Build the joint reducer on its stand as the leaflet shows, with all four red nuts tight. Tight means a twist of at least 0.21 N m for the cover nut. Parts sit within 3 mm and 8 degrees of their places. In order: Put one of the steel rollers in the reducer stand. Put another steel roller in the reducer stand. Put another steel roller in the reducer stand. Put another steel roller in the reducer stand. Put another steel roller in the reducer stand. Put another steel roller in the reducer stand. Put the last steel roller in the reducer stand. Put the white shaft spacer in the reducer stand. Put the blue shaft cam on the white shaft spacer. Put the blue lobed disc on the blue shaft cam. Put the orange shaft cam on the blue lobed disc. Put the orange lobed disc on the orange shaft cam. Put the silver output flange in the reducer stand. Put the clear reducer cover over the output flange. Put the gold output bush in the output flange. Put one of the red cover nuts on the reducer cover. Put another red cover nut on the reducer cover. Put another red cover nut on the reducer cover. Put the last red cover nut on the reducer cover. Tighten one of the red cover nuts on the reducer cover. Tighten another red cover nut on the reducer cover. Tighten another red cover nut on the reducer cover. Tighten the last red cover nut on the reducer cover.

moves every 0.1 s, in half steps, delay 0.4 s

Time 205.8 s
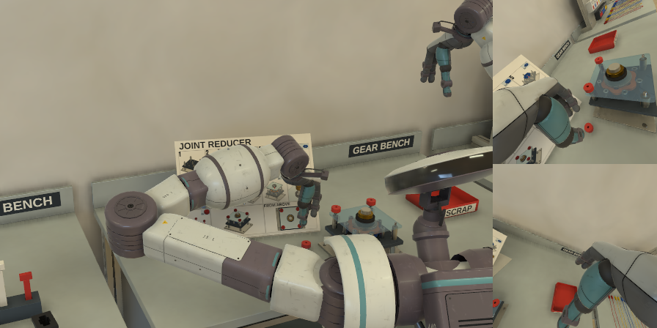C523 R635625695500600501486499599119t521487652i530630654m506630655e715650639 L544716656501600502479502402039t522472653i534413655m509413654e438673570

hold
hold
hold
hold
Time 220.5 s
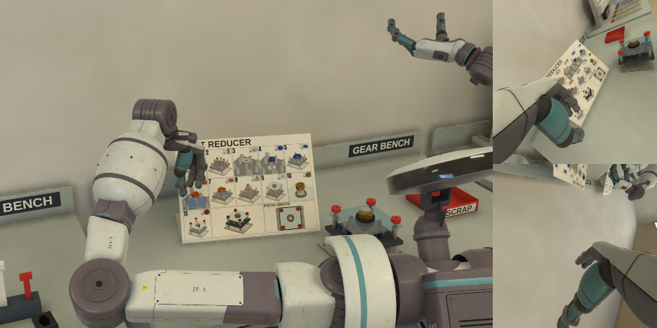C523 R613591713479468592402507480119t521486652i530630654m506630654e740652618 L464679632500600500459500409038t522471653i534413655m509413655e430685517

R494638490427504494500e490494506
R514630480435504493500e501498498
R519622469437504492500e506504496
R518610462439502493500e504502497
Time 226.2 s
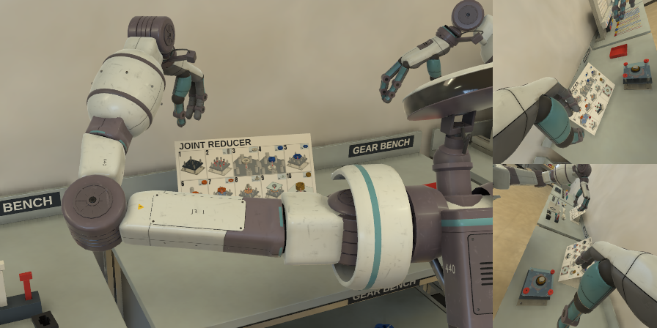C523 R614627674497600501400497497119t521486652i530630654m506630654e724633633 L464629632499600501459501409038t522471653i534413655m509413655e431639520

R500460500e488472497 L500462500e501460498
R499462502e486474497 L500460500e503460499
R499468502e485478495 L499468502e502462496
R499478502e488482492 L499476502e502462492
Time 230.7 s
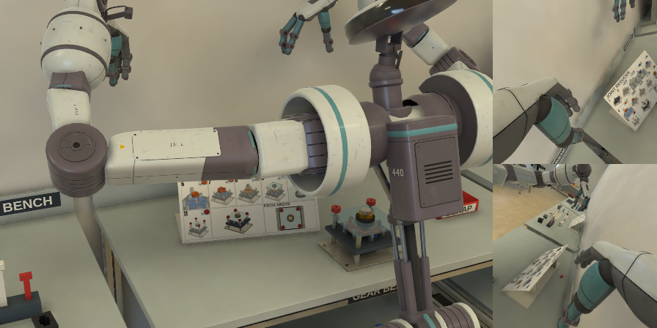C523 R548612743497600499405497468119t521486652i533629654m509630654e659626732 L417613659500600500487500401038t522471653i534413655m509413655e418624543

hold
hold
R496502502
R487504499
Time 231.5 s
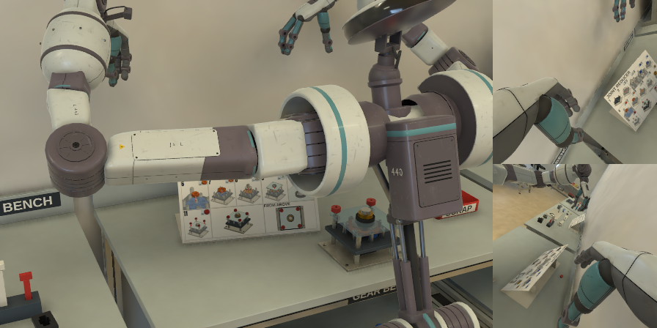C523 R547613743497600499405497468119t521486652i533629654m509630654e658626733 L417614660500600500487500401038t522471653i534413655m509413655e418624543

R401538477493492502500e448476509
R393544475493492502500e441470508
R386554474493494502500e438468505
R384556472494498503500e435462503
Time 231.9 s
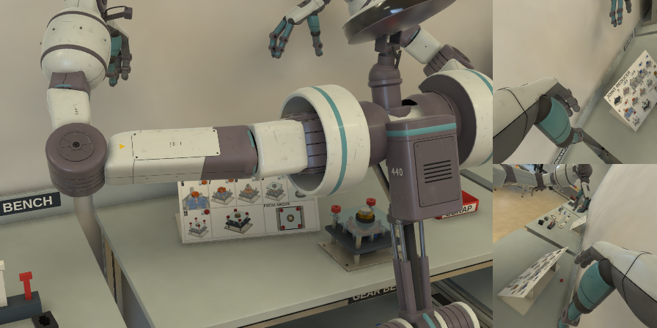C523 R536616741497600496407495464119t521486652i533629654m509630654e651622734 L417614660500600500487500401038t522471653i534413655m509413655e418624543

R386566474496500502500e435460500
R390572478e433460499
R397574484500502503500e433458496
R408574494503504503500e436458493
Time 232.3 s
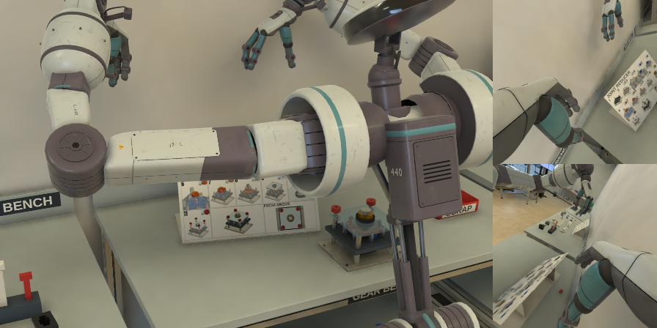C523 R510627735497599490409493460119t521486652i533629654m509630654e637615735 L416614660500600500487500401038t522471653i534413655m509413655e418624543

R419570502504506501500e442456490
R431568507507508501500e446458488
R441564514510510501500e451464488
R453552519510508501500e458464486
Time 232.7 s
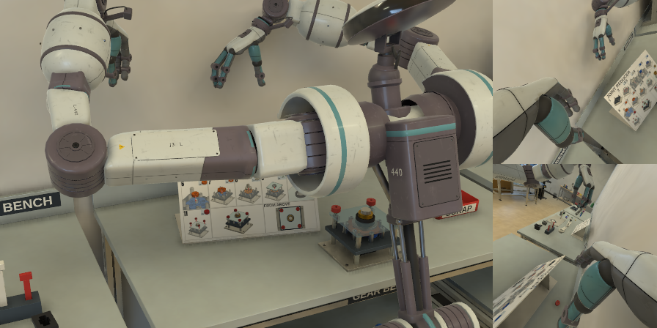C523 R491641731498599488408493461119t521486652i533629654m509630654e623606734 L416614660500600500487500401038t522471653i534413655m509413655e418624543

R465544520510508501500e466468487
R474534519510506501500e475472488
R482524516509504502500e480480492
R489516512504502501500e488488495
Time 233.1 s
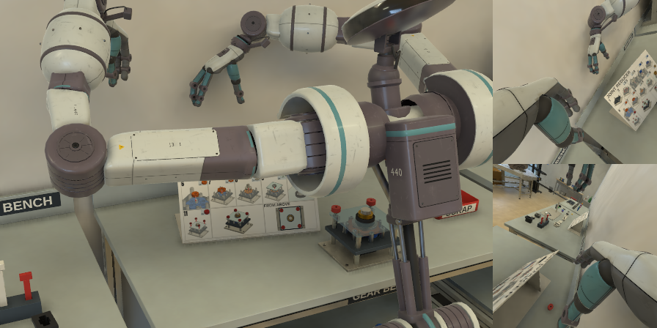C523 R477654733498600493406496465119t521486652i533629654m509630654e612599732 L416614660500600500487500401038t522471653i534413655m509413655e418624543

R496506507503502500500e497494497
hold
hold
hold
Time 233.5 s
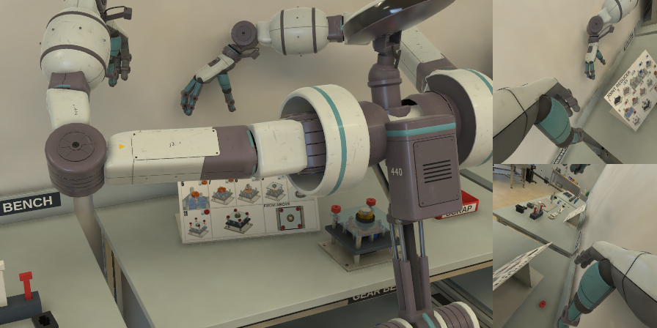C523 R472661737498600498405497468119t521486652i533629654m509630654e607594730 L416614660500600500487500401038t522471653i534413655m509413655e418624543

R501526499t500501500i500497501m500499500
R499554499t500504501i500493501m500496500
R500588497t500507501i500490501m500492500e495540509
R499604499t500509501i500490500m500490500e493544507
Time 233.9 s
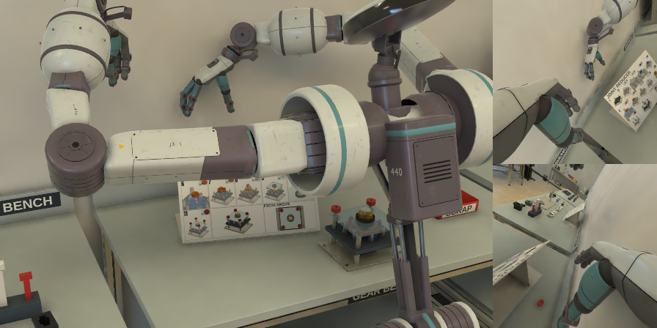C523 R472661738498600499405498469119t521486652i533629654m509630654e607594730 L417614660500600500487500401038t522471653i534413655m509413655e418624543

R500620497t500510501i500490500m500489500e493554507
R500630497t500510500i500490500m500490500e490566507
R501634496t500511500i500490500m500490500e489574506
R500634497t500511500i500490500m500489500e486576503
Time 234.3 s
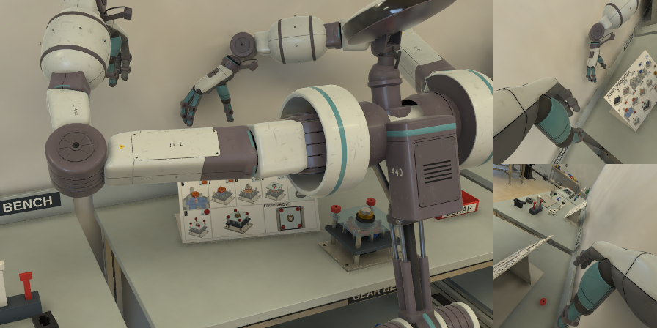C523 R472677737498600499405498469106t522494653i533618655m509623654e606602731 L417614660500600500487500401038t522471653i534413655m509413655e418624543

R500622497t500510500i500490500m500489500e486568501
R501612496501500501500t500510500i500489500m500489500e487566499
R501588499t500510500i500489500m500489500e491552498
R500564497t500510500i500489500m500489500
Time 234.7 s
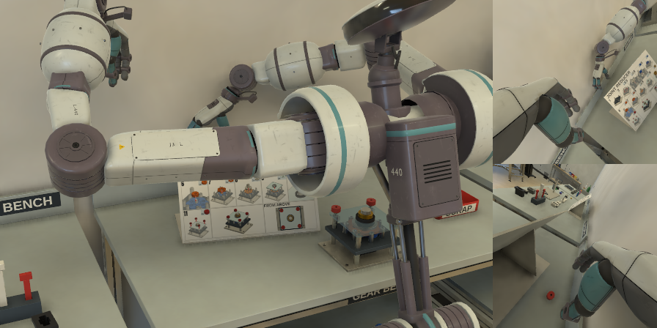C523 R472701737498600499405498469083t522505653i533607655m509611654e603616732 L417614660500600500487500401038t522471653i534413655m509413655e418624543

R500536497t500509500i500495500m500489500
Rt500509500i500496500m500495500
Rt500503500m500496500
Rt500503500
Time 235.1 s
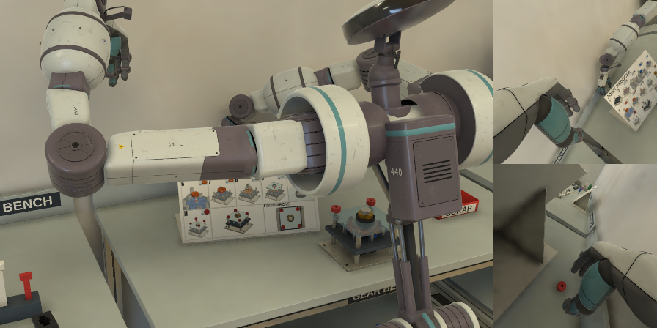C523 R472722736498600499405497469057t522518653i533593655m509596654e600628732 L416614660500600500487500401038t522471653i534413655m509413655e418624543

Rt500502499i500498499
Rt500508498i500495499m500495499
Rt500501500i501500500m500499500
Rm500501500
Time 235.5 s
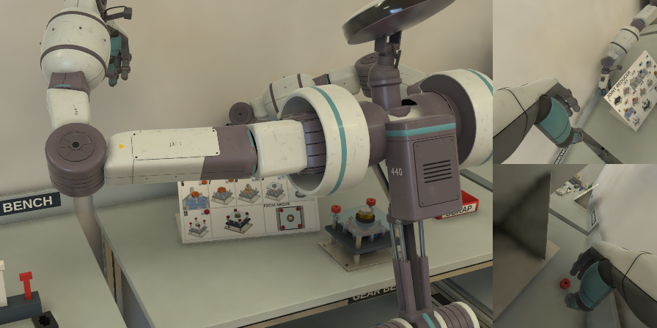C523 R472725736497600499405497469041t522526654i533588655m509588654e600629732 L417614660500600500487500401038t522471653i534413655m509413655e418624543

R499502499
R497518489i500501500
R492536479t500502500i500498500m500498500
R494544480t500505500i500495500m500495500
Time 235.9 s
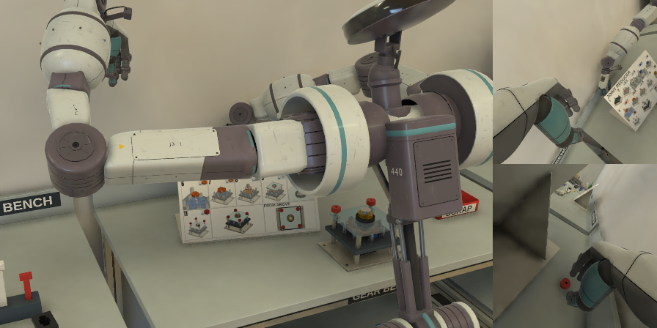C523 R472725736497600499405497469035t522530653i534585654m509585654e600629732 L417614660500600500487500401038t522471653i534413655m509413655e418624543

R495536490t500505500e490516496
R500522497t500505500i500495500m500495500
Rt500504500i500495500m500495500
Rt500504500i500495500m500495500
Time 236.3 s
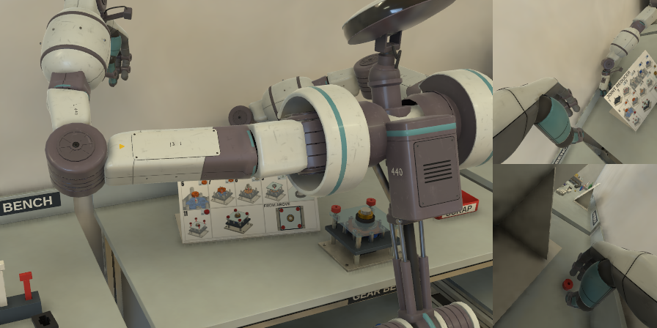C523 R471731733497600499405497469034t522531653i534585655m509585654e598633731 L417614660500600500487500401038t522471653i534413655m509413655e418624543

Rt500504500i500495500m500495500
Rt499499500i500494500m500498500
Rt500503499i499498499
Rt500508498i499498499m500498499
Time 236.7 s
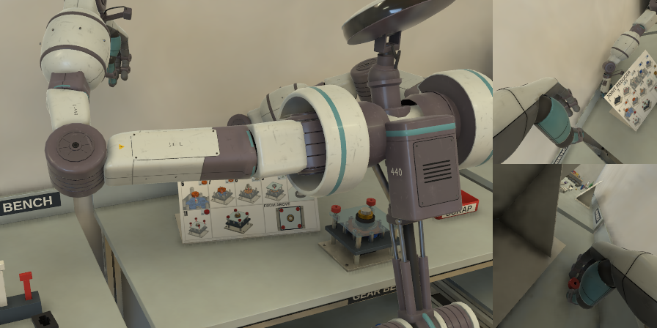C523 R471734733497600499405497469022t522536653i534578655m509579654e598634731 L417614660500600500487500401038t522471653i534413655m509413655e418624543

Rt501512497i499498499m500496498
R500498500t501509498m500497498
R500484500i499495498m500496498
R500466500
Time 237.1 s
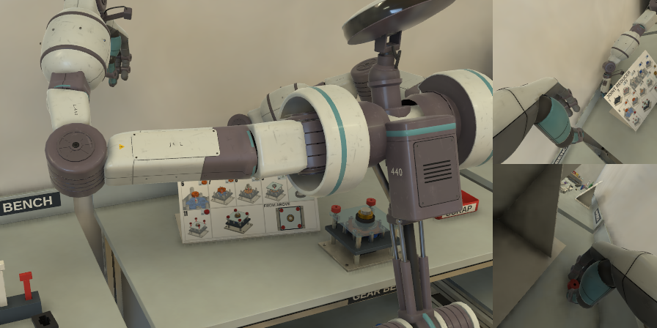C523 R471734733497600499405497469021t521535653i534576655m509577655e598634731 L416614660500600500487500401038t522471653i534413655m509413655e418624543

R499444501t500508498i499495499
R499430501e507450504
R500412500e510436504
R500400500e514432502
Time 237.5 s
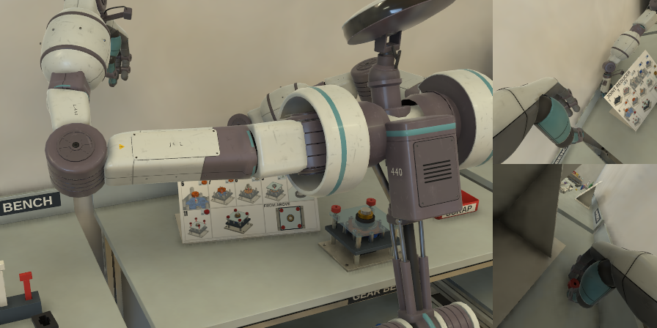C523 R471732733497600499405497469019t522537653i534576654m509577654e598632731 L416614660500600500487500401038t522471653i534413655m509413655e418624543

R500392500e516434501
R500392500e514438499
R500392500t501509498e513440498
R500392500t501510498m500495499e513440495
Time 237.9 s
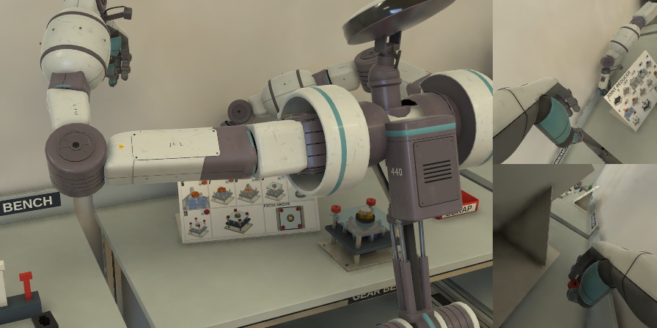C523 R471713733497600500405497469019t522537653i534576655m509577654e601620732 L416614660500600500487500401038t522471653i534413655m509413655e418624543

R499392501t501511497i499494498e511444494
R500392500e510446493
R500398500e508448491
R500400500t501511497e507448490
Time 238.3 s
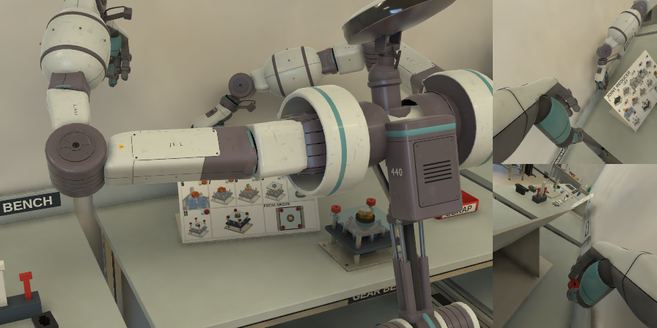C523 R471691733497600500405497469019t522537653i534577655m509577654e604607732 L417614660500600500487500401038t522471653i534413655m509413655e418624543

R499414499e505462491
R500432500m499494497e504470493
R499462501
R499488501
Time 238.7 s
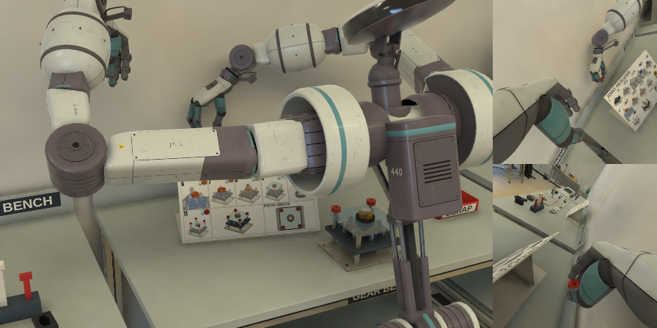C523 R471672733497600500405497469019t522538653i534576655m509577655e606595730 L417614660500600500487500401038t522471653i534413655m509413655e418624543

hold
hold
hold
R504498493t500511497m500496498
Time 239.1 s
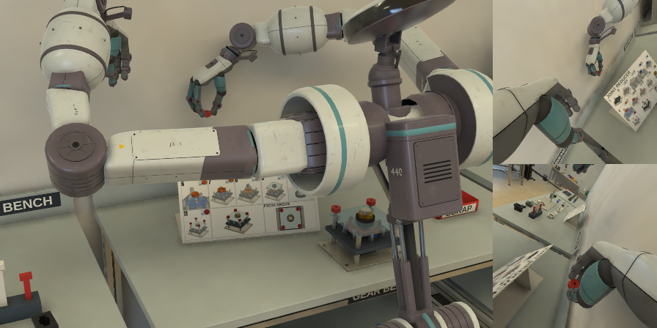C523 R471660732497600500405497469018t522537653i534576655m508576654e606592729 L417614659500600500487500401038t522471653i534413655m509413655e418624543

R508496477500496500500
R515490457500488500500e516510506
R527484435500480500500e527524512
R541476420500476500500e535534516
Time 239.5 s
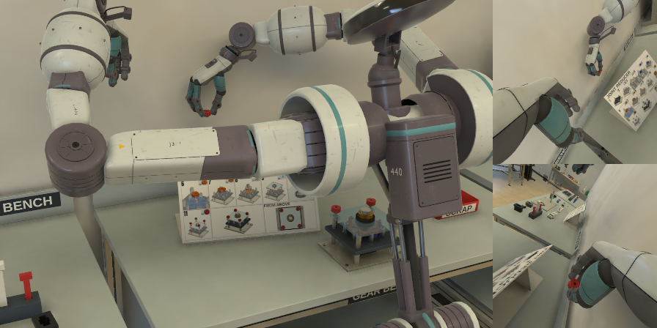C523 R471660733497600499405497469018t522537653i534576655m508576654e606591729 L416614660500600500487500401038t522471653i534413655m509413655e418624543

R552464412499472499500e540536515
R564458412499468499500e542546517
R574452419497466500500e545554517
R583446430497466500500e546560515
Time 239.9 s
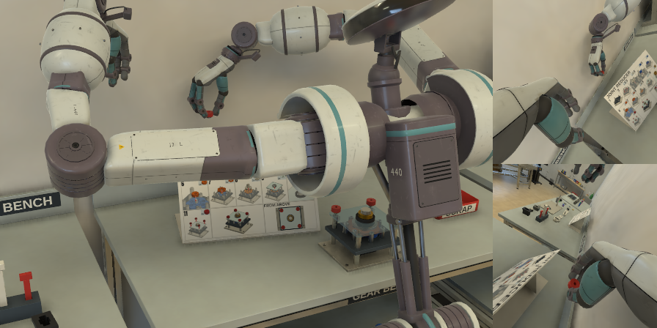C523 R475658722497600500408497460019t522538653i534576655m508577654e612595731 L416614660500600500487500401038t522471653i534413655m509413655e418624543

R591448442497468497500e543566512
R596450455498470496500e540568510
R595452465497474497500e537562507
R594460475497476497500e536562506
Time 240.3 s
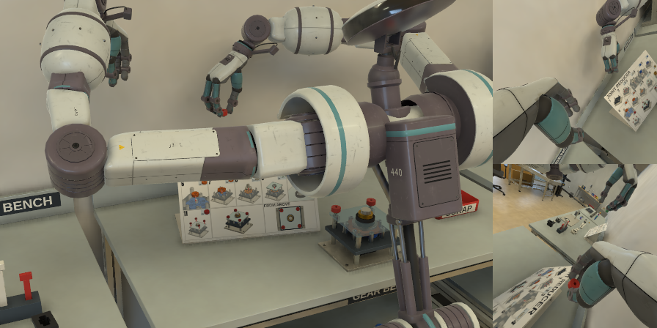C523 R488648705497600499420497440019t522538653i534576655m508577654e622605734 L416614660500600500487500401038t522471653i534413655m509413655e418624543

R586468484497480497500e533556503
R575474490498484496500e527546500
R561480496498488496500e520536499
R544488497498490496500e511526500
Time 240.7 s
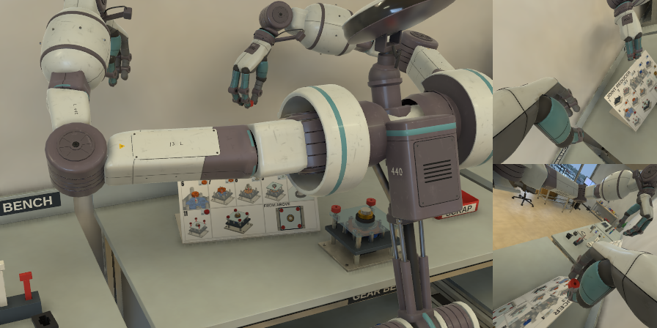C523 R510637695497600499435497424018t522538653i534576655m508577654e631618736 L417614660500600500487500401038t522471653i534413655m509413655e418624543

R524494498e506514500
R508498500
hold
hold
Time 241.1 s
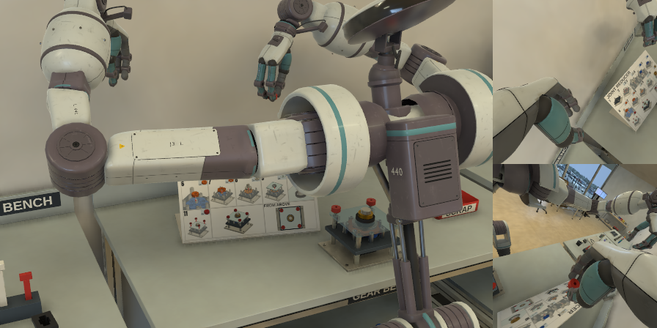C523 R522633694497600498441497419018t522538653i534576655m508577654e636626736 L417614660500600500487500401038t522471653i534413655m509413655e418624543

hold
B499500499
B493500496
B482501490
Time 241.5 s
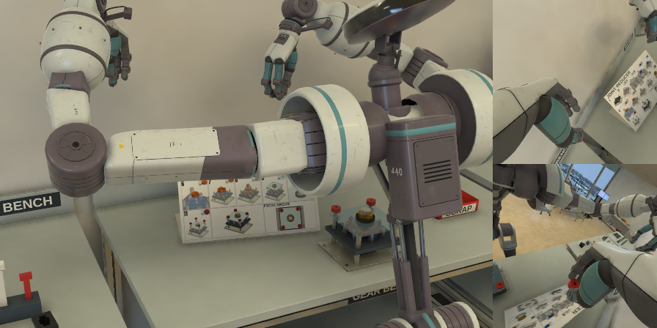C523 R524632694499600498443497418018t522538653i534576655m508577654e636626736 L416614660500600500487500401038t522471653i534413655m509413655e418624543

B469502482
R507496490501500501500 B457502475
B447503469
B440503465
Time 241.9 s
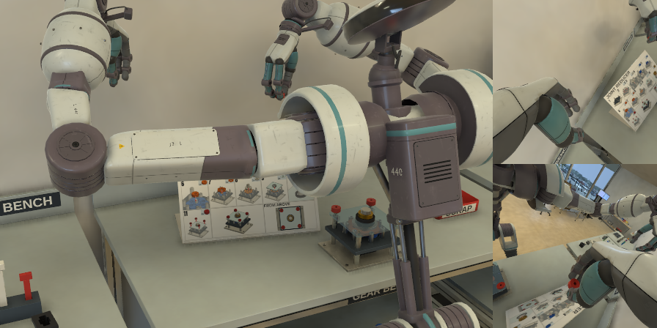C523 R526633693499600497442497419018t522538653i534576655m508577654e639626732 L418614660500600500486500401038t522471653i534413655m509413655e418624542

B435504462
B432504461
B432505460
B434505461
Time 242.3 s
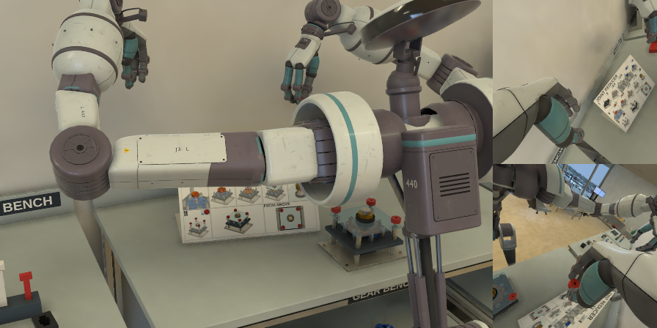C523 R546632675498600498434497425018t522538653i534576655m508577654e659626708 L436614653500600500476500403038t522471653i534413655m509413655e423624537

B439504464
B446503468
B455503473
B466502480
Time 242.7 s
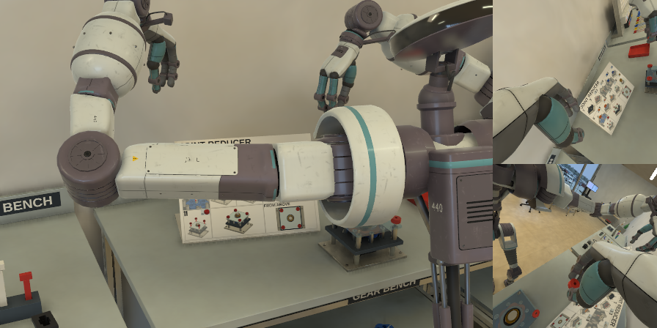C523 R564632655498600498427497432018t522538653i534576655m508577654e682626673 L452614644500600500467500406038t522471653i534413655m509413655e428624530

B478501487
B490500494
hold
hold
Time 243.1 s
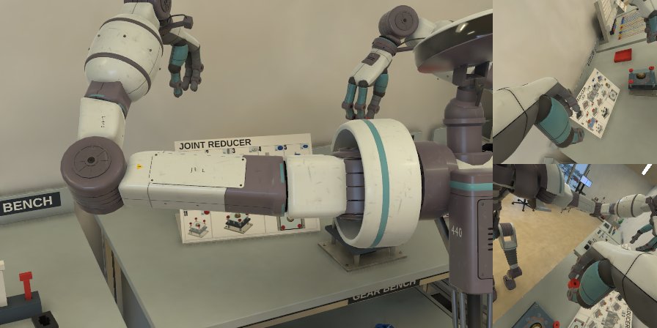C523 R577632638498600499421497438018t522538653i534576655m508577654e696626646 L464613636500600500459500409038t522471653i534413655m509413655e431624524

hold
hold
hold
hold
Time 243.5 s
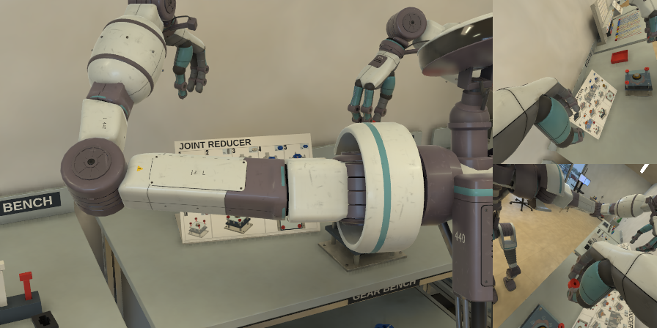C523 R578633637498600498421497439018t522538653i534576655m508577654e698626643 L465614636500600500458500409038t522471653i534413655m509413655e432624524

hold
hold
hold
Ri499493498m500496499
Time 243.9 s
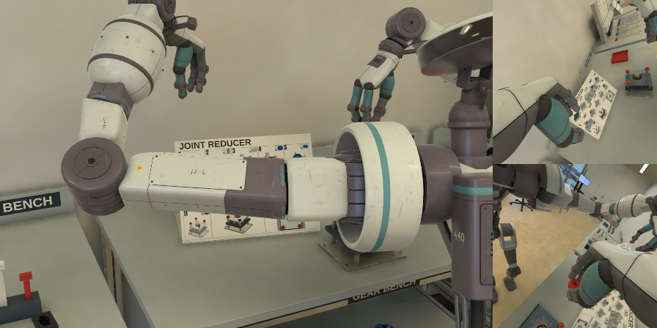C523 R578632636498600498421497439018t522538653i534576655m508577654e698626643 L465613635500600500458500409038t522471653i534413655m509413655e432624524

R501502498 L500502500
R500510500e490530506 L500512500e500514504
R499524502498500499500e483560512 L499524502498500499500e498528508
R498538504e479578517 L500538504e498542513
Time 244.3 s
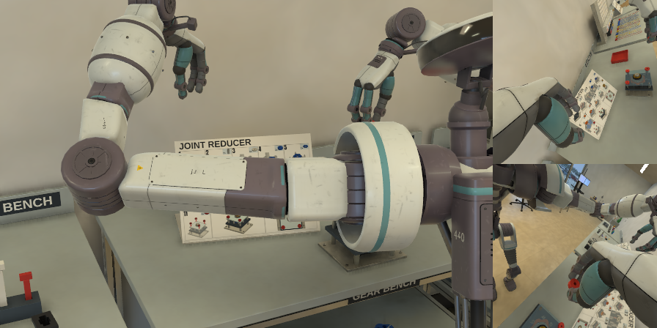C523 R578633637498600498421497439019t521538653i534576655m508577654e698626643 L465614636500600500458500409038t522471653i534413655m509413655e432624524

R497540505e478578518 L499540506e498546513
R499546502e480582519 L499546502e498550508
R501550498500500500500e481588517 L499550497e498552504
R500552496e482584514 L500552496500500500500e498550499
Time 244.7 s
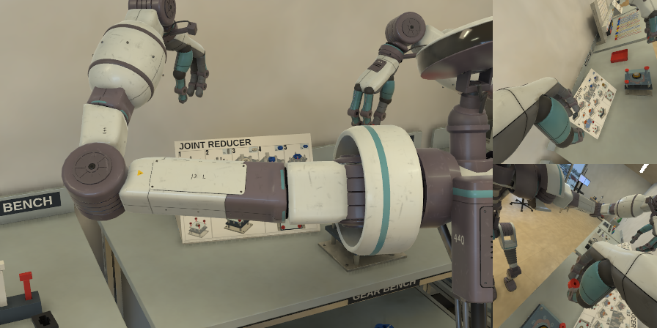C523 R578637637498600497421497439019t521538653i534576655m508577654e695636645 L465618636500600500458500409038t522471653i534413655m509413655e432629525

R499544497e483570512 L501544498e498546504
R500540500e486558511 L500540500e498542504
R500538500e489556510 L500538500e498540504
R500538500e489556510 L500540500e498542504
